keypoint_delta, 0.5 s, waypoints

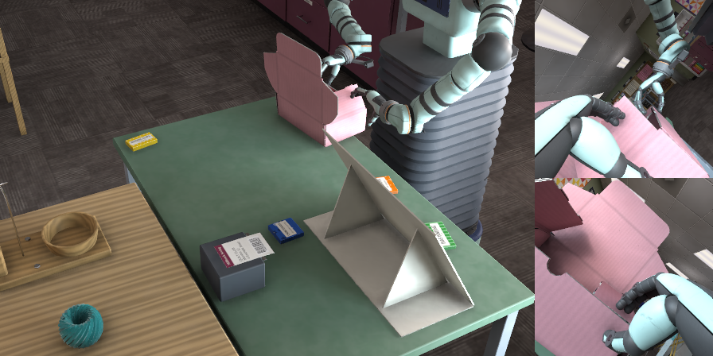R 167 1030 1903, -43 78 -45, -66 -61 -44, 31, tips 13 19 104, 18 61 105, 4 66 105. L 276 1004 1704, -39 74 55, 43 67 -60, 80, tips 13 7 104, 18 -86 105, 3 -86 106. Base. Camera 1901, 0 59 81, 100 0 0

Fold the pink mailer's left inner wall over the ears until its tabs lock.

R497507500494492494512511508t500502500i500498499m500495500 L479505535498499482504534472t500492500i500507500m500506500 B500500500
